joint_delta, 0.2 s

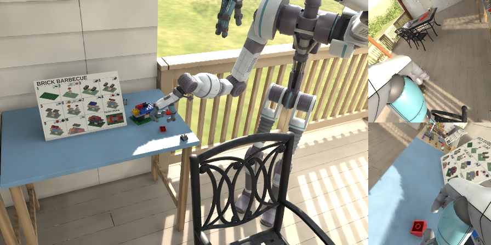R joints 3 14 21 116 -3 -77 32, 512 -511 831, 8 -2 -100, 70 -71 7, 24, tips 24 27 134, 25 89 135, 9 55 92. L joints 126 15 -82 87 -102 94 -109, 683 -127 1478, 0 0 -100, -100 0 0, 119, tips 21 14 152, 30 -130 154, 6 -130 154. Torso joints 552. Base. Camera 1707 310 1803, -72 -41 -56, -53 84 7

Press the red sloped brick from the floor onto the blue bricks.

R501501500500501498500499t500500500i500501500m500500500 Li500500500m500500500 B500500500
